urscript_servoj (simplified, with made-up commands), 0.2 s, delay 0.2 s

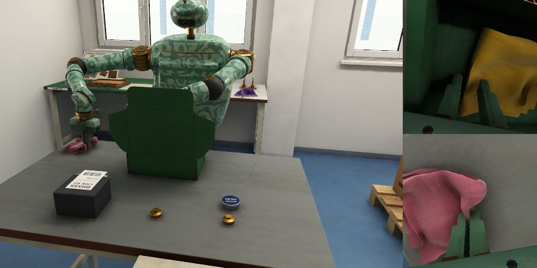R joints 76 74 -87 113 100 -90 68, 418 -389 801, 0 -5 -100, 2 100 -5, 3. L joints 88 -13 -97 54 113 -109 104, 506 -69 810, -1 19 -98, 0 98 19, 22. Torso joints 265. Base. Camera 1505 299 1296, -93 -16 -34, -18 98 2
right: servoj([1.3286, 1.2994, -1.5203, 1.9656, 1.7422, -1.5623, 1.1910])
right: rq_move(248)
left: servoj([1.5275, -0.2254, -1.6906, 0.9396, 1.9743, -1.8991, 1.8100])
left: rq_move(203)
set_torso([0.265])
set_base([0.000, 0.000, 0.0000])

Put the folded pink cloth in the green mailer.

right: servoj([1.4731, 1.3432, -1.4478, 2.0507, 1.9704, -1.8036, 1.2988])
right: rq_move(242)
left: servoj([1.6095, -0.1444, -1.6403, 1.1083, 2.0509, -1.9308, 1.8888])
set_base([0.000, 0.000, 0.0003])
